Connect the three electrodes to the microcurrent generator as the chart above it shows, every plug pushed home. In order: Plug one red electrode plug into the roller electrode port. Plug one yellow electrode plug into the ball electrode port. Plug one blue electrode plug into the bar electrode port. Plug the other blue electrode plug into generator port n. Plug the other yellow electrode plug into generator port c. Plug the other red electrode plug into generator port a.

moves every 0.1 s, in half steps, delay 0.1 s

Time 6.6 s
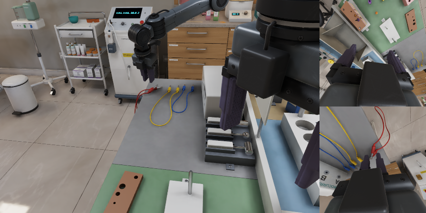C533 R483618483510598517417499556022e557540510 L528548300500600500449500586094e597455295

R481526493494540505500
R483524497494536505500
R485522496495532503500
R492512497498520501500
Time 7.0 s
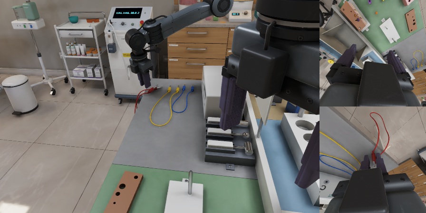C533 R480624482511599509436500577022e557543499 L528548300500600500449500586094e597455295

hold
R501500502
hold
R503504501
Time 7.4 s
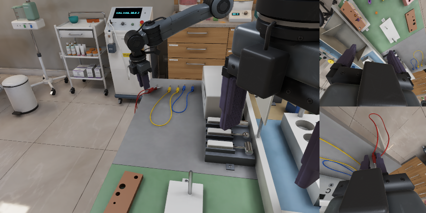C533 R479624482511599509439500579022e557543498 L528547300500600500449500586094e597455295

R508522507
R515540513
R517542512
R513534509
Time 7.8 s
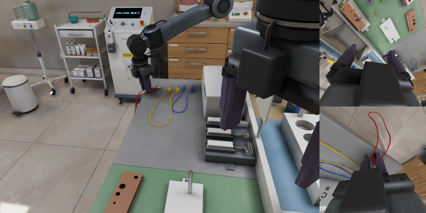C533 R482631484511599509439500579022e557543499 L528548300500600500449500586094e597455295

R507520506
hold
hold
R500500500500500500478
